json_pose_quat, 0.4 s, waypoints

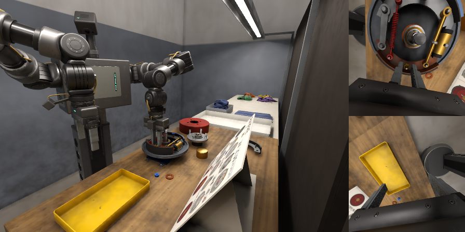R 477 -206 190, 0 0 -100, -100 0 0, 110. L 490 79 97, 0 0 -100, 97 23 0, 22. Base. Camera 1037 -368 425, -67 69 -27, 71 70 2
{"right": {"position": [0.477, -0.206, 0.190], "rotation": [0.001, -0.708, 0.706, 0.001], "gripper": 0.110}, "left": {"position": [0.490, 0.079, 0.097], "rotation": [0.000, 0.622, 0.783, 0.000], "gripper": 0.022}, "base": [0.000, 0.000, 0.000]}

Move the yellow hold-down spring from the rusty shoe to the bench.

{"right": {"position": [0.476, -0.206, 0.190], "rotation": [0.003, -0.708, 0.706, 0.004]}, "left": {"position": [0.490, 0.079, 0.087]}}
